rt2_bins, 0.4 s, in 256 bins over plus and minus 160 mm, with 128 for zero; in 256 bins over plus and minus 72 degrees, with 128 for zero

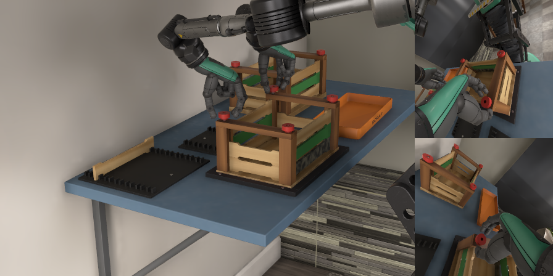R 518 -128 159, -1 0 -100, -25 -97 0, 36, tips 15 21 124, 24 72 125, 6 72 125, -10 40 66, -21 39 60. L 518 123 161, 0 -2 -100, 73 69 -1, 36, tips 14 -21 125, 24 -72 126, 6 -72 126, -10 -40 66, -22 -39 60. Base. Camera -284 1435 667, 51 -79 -35, -84 -54 -3

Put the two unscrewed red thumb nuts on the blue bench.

0 130 129 128 128 128 128 207 128 136 128 128 119 128 128 119 128 128 128 128 128 128 128 129 128 127 128 128 128 208 128 118 128 127 134 128 128 137 128 128 128 128 128 128 128 128 128 128
